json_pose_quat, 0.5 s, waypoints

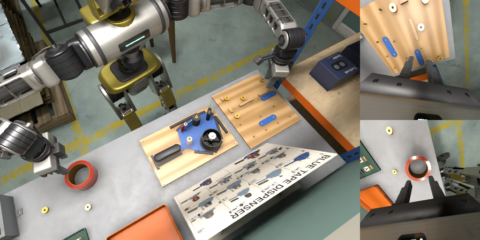R 264 -406 1005, 0 0 -100, -96 29 0, 44. L 440 370 971, 0 -1 -100, -74 67 0, 34. Base. Camera 653 -209 1659, -38 26 -89, 61 79 -3
{"right": {"position": [0.264, -0.406, 1.005], "rotation": [0.001, -0.596, 0.803, -0.001], "gripper": 0.044}, "left": {"position": [0.440, 0.370, 0.971], "rotation": [0.002, 0.407, -0.913, 0.002], "gripper": 0.034}, "base": [0.000, 0.000, 0.000]}

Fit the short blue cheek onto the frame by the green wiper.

{"right": {"rotation": [0.000, -0.597, 0.803, -0.001]}, "left": {"position": [0.465, 0.435, 0.908], "rotation": [0.002, 0.645, -0.764, -0.001]}}
